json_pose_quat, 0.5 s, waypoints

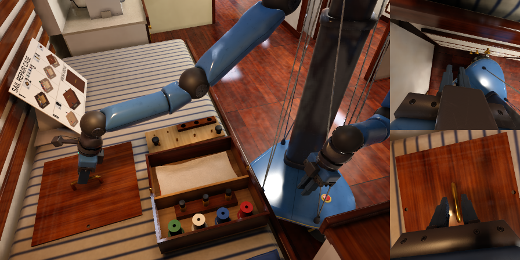R 624 -702 794, 27 -36 -89, -79 -61 0, 28. L 397 -24 726, 20 -28 -94, -82 -57 0, 14. Base. Camera 954 -131 1484, -65 -30 -70, -36 93 -7
{"right": {"position": [0.624, -0.702, 0.794], "rotation": [0.104, 0.872, -0.431, 0.209], "gripper": 0.028}, "left": {"position": [0.397, -0.024, 0.726], "rotation": [0.079, 0.873, -0.456, 0.154], "gripper": 0.014}, "base": [0.000, 0.000, 0.000]}

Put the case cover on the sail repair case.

{"right": {"position": [0.625, -0.704, 0.766], "rotation": [0.103, 0.871, -0.431, 0.210]}, "left": {"position": [0.396, -0.024, 0.726]}}
